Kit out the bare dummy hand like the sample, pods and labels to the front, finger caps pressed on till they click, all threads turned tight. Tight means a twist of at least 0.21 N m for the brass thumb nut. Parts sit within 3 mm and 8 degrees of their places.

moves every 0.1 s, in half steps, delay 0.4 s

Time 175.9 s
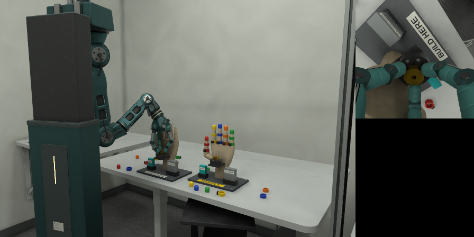C508 R477586593500600499404500529026t500478651i517510651m481511652e415562564

Rt500514493i480489489m520489490
Rt500512495i484491491m517490492
R500498500500504500500t500514494i482489489m519489490
R500498500500528500500t500516492i479488487m522487487
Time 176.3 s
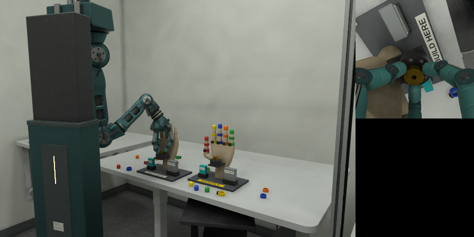C508 R477586593500600499400500506027t500478652i518510652m480511652e413562562

R502500499500552500500t500518491i477487485m524486485
R502498499500542500500
R502498499500518500500t500514493i481489489m519489489
Rt500504498i493496497m507496497
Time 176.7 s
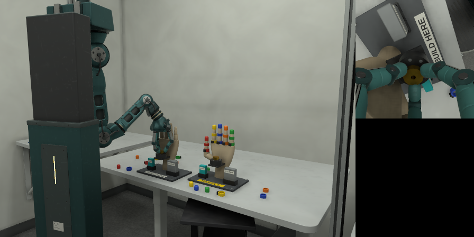C508 R477586593500600499400500509022t500480651i515509651m483510651e413562562

Rt500499500i501500500m499500500
Rt500498500
R500500500t500498500i501500499m499500499
hold
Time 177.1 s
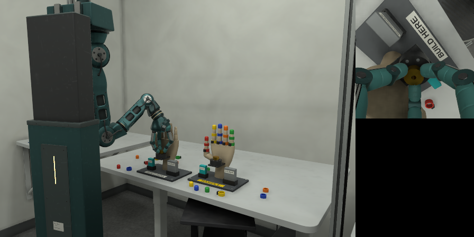C508 R477586593500600500405500531021t500480651i515509651m483510651e415562564

hold
Rt500501500
hold
Rm501499500
hold
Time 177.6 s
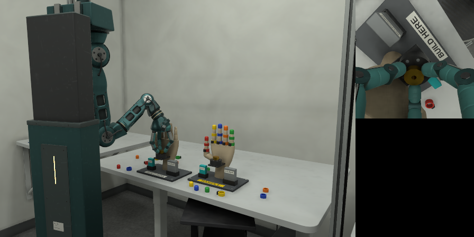C508 R477586593500600500405500531026t500477651i517510651m480511651e415562564

R500500500500496500500
R500500500500472500500
R502500499500448500500t500500501i502501501m498501501
R502500499500458500500t500502501
Rt500503499i495497498m505497498
R500500500500496500500t500514493i480489489m521488489
Rt500523487i470483479m531482479
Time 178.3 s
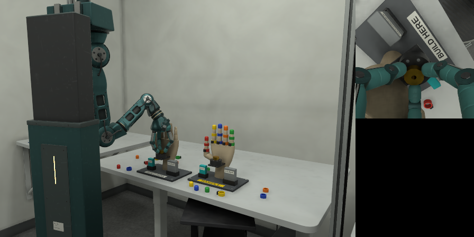C508 R477586593500600500403500524026t500478651i517510651m481511651e414562564

Rt500525486i469482477m533481477
R501500502502506499500
R501500502500530500500i471483478
R501498502500552500500
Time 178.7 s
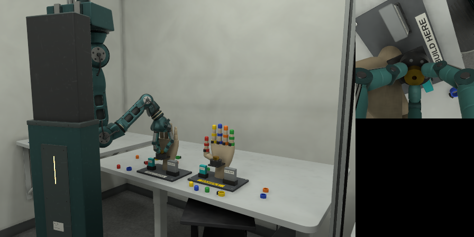C508 R477586593500600499400500505023t500480651i516509651m481511651e413562562

R501498502499542498500
R501498502499520498500
hold
hold
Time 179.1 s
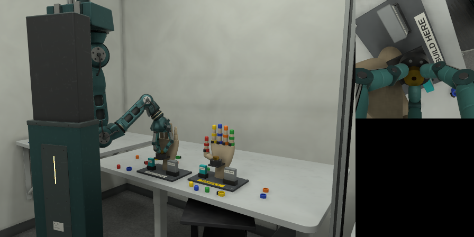C508 R477586592500600500401500513021t500482651i515509650m482510651e413562563

Rt500518491i477486485m524486485
Rt500506497i491495496m509495496
Rt500499500i501500500m499500500
Rt500499500
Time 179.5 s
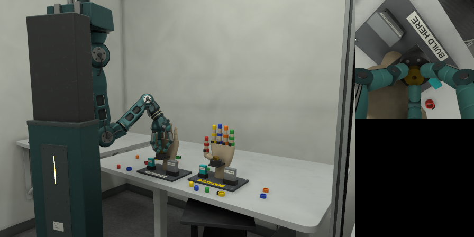C508 R477586593500600500405501531020t500482651i515509650m483510651e415562564

Rt500499500i500500499m499500500
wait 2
Rm500500499
Rt500501499
hold
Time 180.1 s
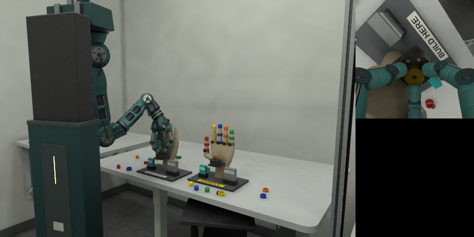C508 R477586593501600500405501531025t500479651i517510651m481511651e415562564

hold
R500500500501470502500
R500500500501446502500i497498499m503498499
R500500500498456501500t500511496i485491492m516491492
R500500500t500518491i476486485m525486485
hold
R500500500502504499500t500519490i475486483m526485483
R500500500502528499500t500522488i473484480m529483480
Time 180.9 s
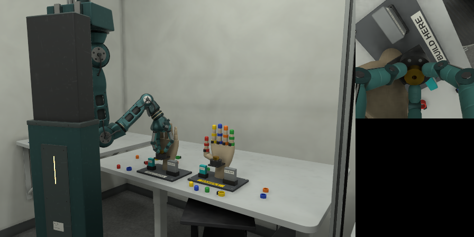C508 R477586593500600500401500513025t500479651i517510651m481511651e413562563

R500500500500552500500t500523487i471483479m530483479
R502500499498542501500i472484479
R502498499500518500500
R502498499500504500500
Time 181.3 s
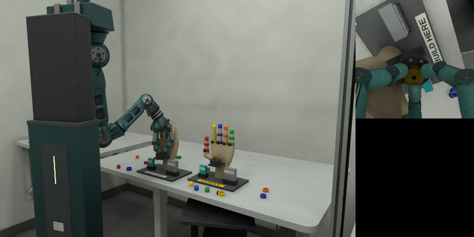C508 R477586593500600500400500506021t500481650i515509650m483510651e413562562

hold
hold
Rt500512494i485491491m516491491
Rt500499500i499500500m501500500
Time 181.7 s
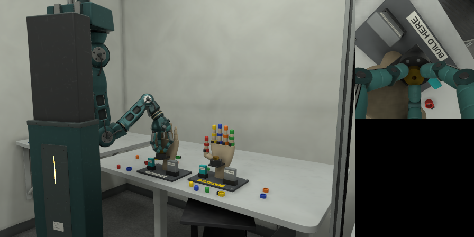C508 R477586593500600500405500531020t500481650i515509650m483510650e415562564

Ri501500500m499500500
R500500500
Ri499499499
Rm502499499
hold
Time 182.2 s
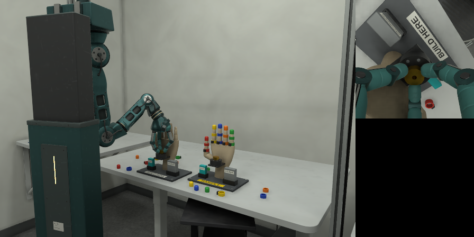C508 R477586593500600500405500531023t500480650i516509651m482511651e415562564

R500500500500492500500t500499499i500500499m500500499
R500500500500480500500
R500492500500476500500t500499500
R500480500
R500464500500496500500
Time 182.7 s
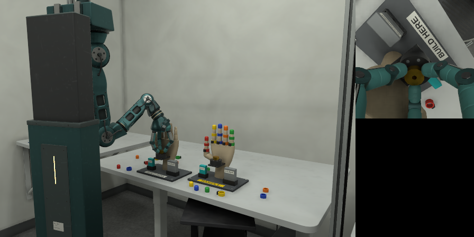C508 R477586593500600500405500531025t500479650i517510651m481511651e415562564

R500452500t500499501i503502501m499501501
R505450494498502501500t500494502i507504502m495503502
R511458486498504499500t500494502i507504502
R522466468495512497500t500495501i505503502m496503501
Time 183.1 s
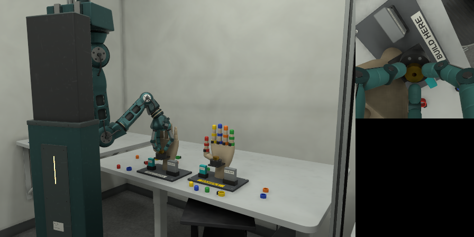C508 R477583593500600500402500519026t500478650i517510650m481511650e415562564

R534466446495520497500i503502501
R547464427494528495500t500498500
R556464416493536496500
R562470427496542495500
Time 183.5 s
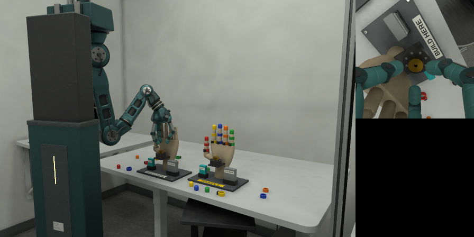C508 R478574591501600499402501521037t500473652i523513652m477513652e420562568

R566476455502546493500
R573486499508546491500
R578494543512542492500
R580500578517538493500
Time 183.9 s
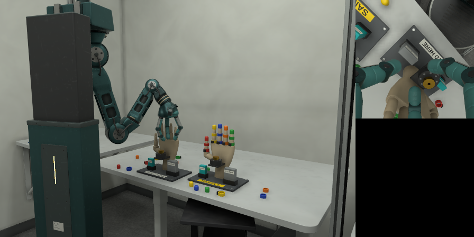C508 R488566576503600495409505542041t500470652i525515652m475514652e429560569

R581500595517534493500
R580498599515530493500
R581492601515530493500m499500500
R572492600513530496500
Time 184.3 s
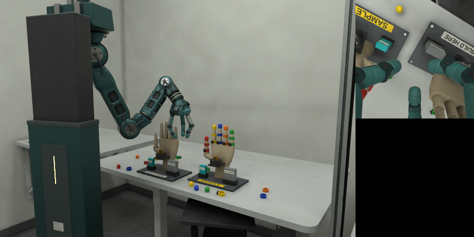C508 R504564578507600500427505568042t500470652i525515652m475514652e442555572

R561498599510528497500
R543514600508526500500
R522532602507526504500
R494554598504526507500
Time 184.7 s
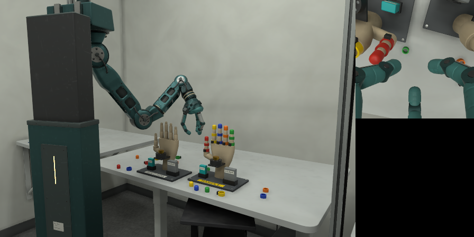C508 R520563599511599509444499583042t500470652i525515652m475515652e455546583

R468572589501522510500
R445586575497520511500
R432592560495518510500
R425590543494514508500
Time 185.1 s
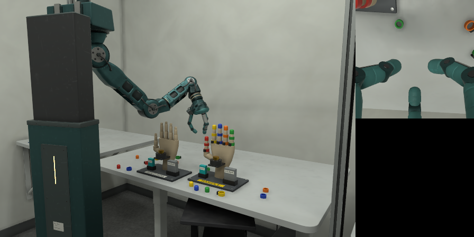C508 R528567619511599511461494592042t500470652i525515652m474515652e463535594

R421588530492512509500
R426578518492510509500
R436564511493508506500
R454548506495506504500
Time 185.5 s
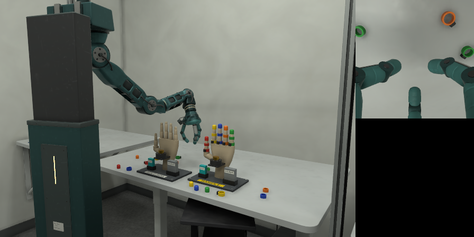C508 R516585634506600507475495597042t500470652i525515652m474515652e460532603

R467532502495504504500
R481516499
hold
hold
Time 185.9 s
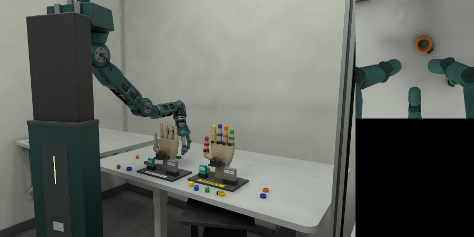C508 R502600637501600501481499598042t500470652i525515652m474515652e453535606

R500500500
hold
R498506501500498500500
R497514503500494500500
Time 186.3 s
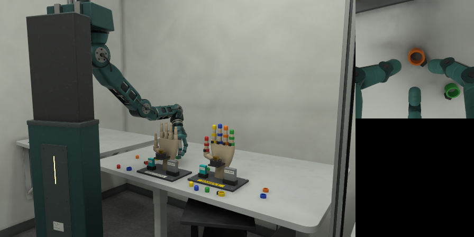C508 R498604637500600500483500598042t500470652i525515652m474515652e451536606

R497526503500492500500
R499534502502494499500
R498534501502496499500
R500524500
R500514500
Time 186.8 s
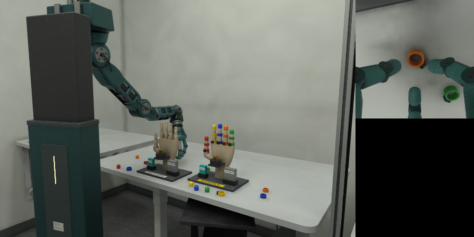C508 R498606637500600500480500598042t500470652i525515652m474515652e451537606

hold
hold
hold
Rt500504500i496498500m504498500
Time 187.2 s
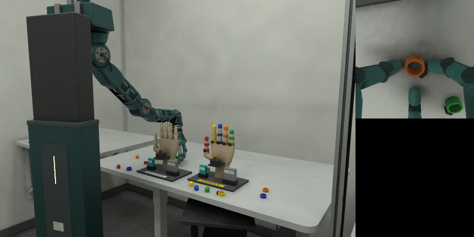C508 R497612638500600500477500597042t500470652i525515652m474515652e451536607

hold
Rt500504500i496498500m504498500
Rt500504500i496498500m504498500
Rt500504500i496498500m504498500
Rt500501500i498499500m502499500
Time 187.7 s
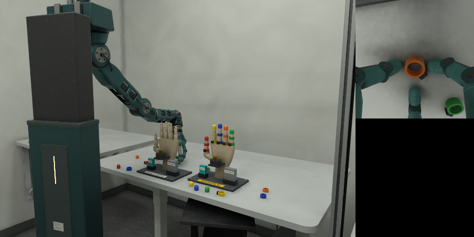C508 R497612638500600500478500597041t500471652i525514652m475514652e451536607

Rt500504498i494497497m505497497
Rt500505498i492496496m506497497
Rt500506498m506497498
hold
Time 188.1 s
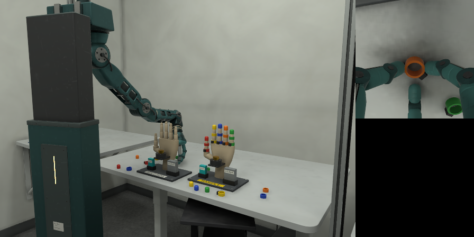C508 R497612638500600500478500597030t500476652i520512653m480512652e451536607

hold
hold
hold
R500494500e501492502
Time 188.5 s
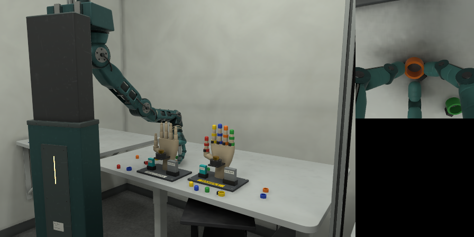C508 R497612638500600500478500597024t500477652i519511652m486508650e451536607

R500482500e501480502
R500468500e501468502
R500458500e501458502
R500450500e500456500
R500444500e498458499
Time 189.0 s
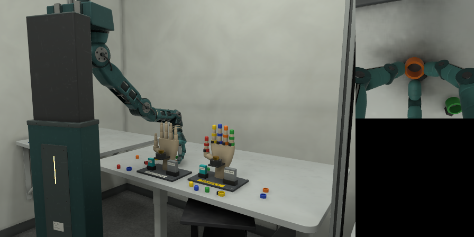C508 R497611638500600500478500597023t500477652i519511652m487507650e451535607

R500446500e498460499
R500452500e498458501
R500458500e501456502
R500458500e500456500
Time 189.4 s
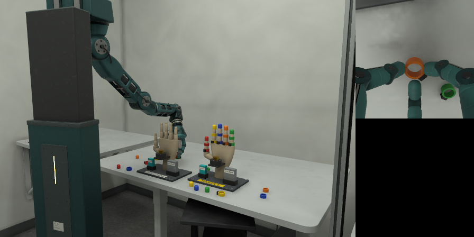C508 R498602638500600500478500597023t500477652i519511652m487507650e451528607

R500456500e500456500
R498456499e500456500
R499456498e501454502
R500454500e501454502
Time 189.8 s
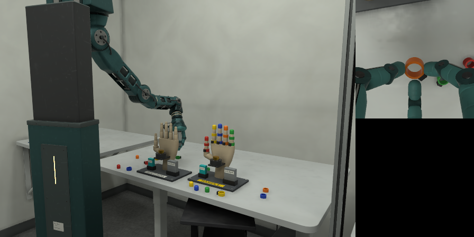C508 R497592638500600500478500597023t500477652i519511652m487507650e451519607

R500456500e501454502
R500454500e501454502
R500454500e501454502
R500454500e501454502
